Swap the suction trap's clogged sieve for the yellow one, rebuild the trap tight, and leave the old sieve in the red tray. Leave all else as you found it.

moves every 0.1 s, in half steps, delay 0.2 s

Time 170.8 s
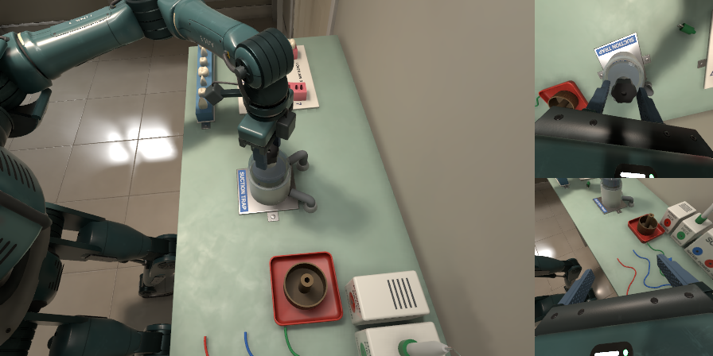C559 R459613236543561567590473467110e389635179 L497616334500600500526500596048e447575388

L500500500498386500500
L500500500498386498500
L500500500500386498500
L500500500500386500500
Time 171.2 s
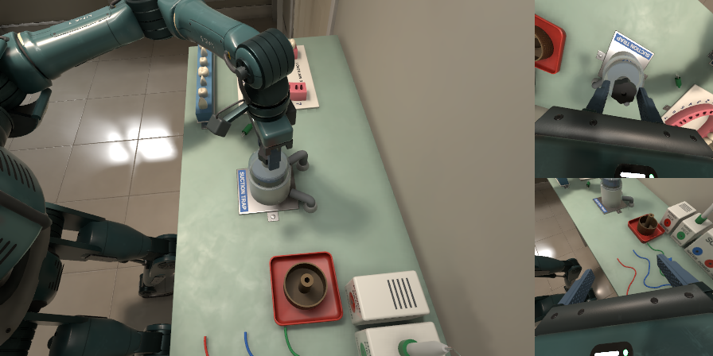C559 R459613236543561567590473467110e389635179 L497616334500600500448500585048e447575388

L500500500500386500500e498494502
L500500500500386498500
L500500500500386498500
L500500500500386498500
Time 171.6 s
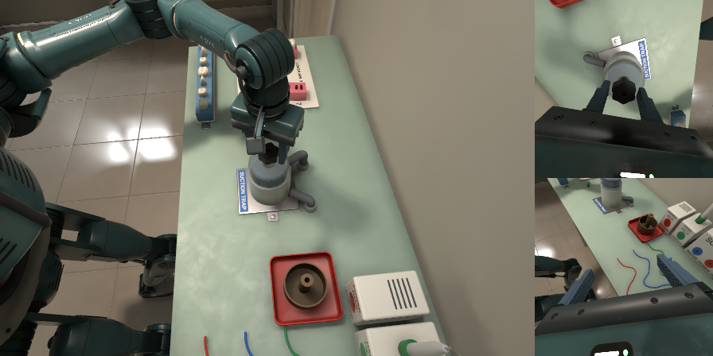C559 R459612236543561567590473467110e389635180 L497616334500600500401500510048e447574388

L500500500498386498500
L500500500498388498500
L500500500500394500500e500492498
L500500500500432500500
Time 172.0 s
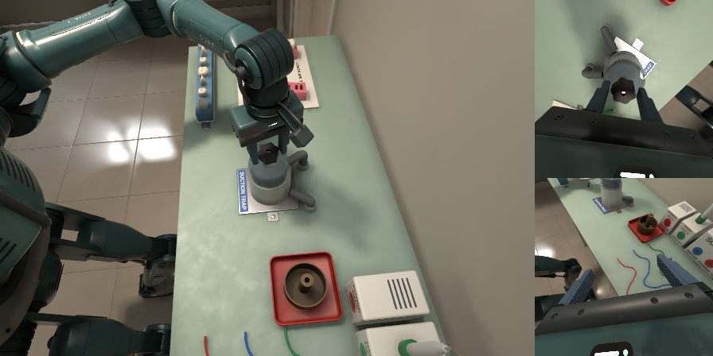C559 R459613236543561567590473467110e389635180 L497616334500600500418500443048e447574389

L500500500500472500500
hold
L500500500500500500460
L500500500500502500460
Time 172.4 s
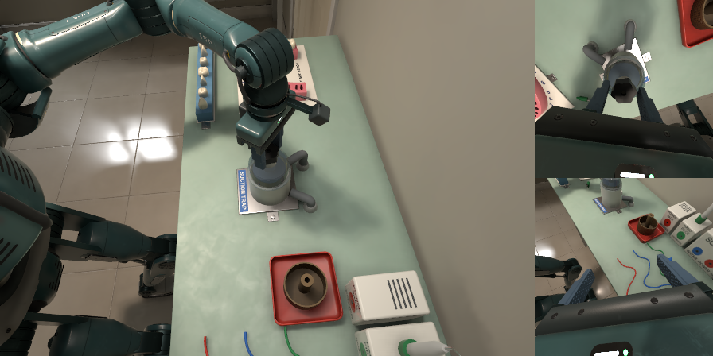C559 R459612236543561567590473467110e389635179 L497616334500600500448500415048e447574389

L500500500500502500460
L500500500500500500490
L500500500500506500490
L500500500500544500490
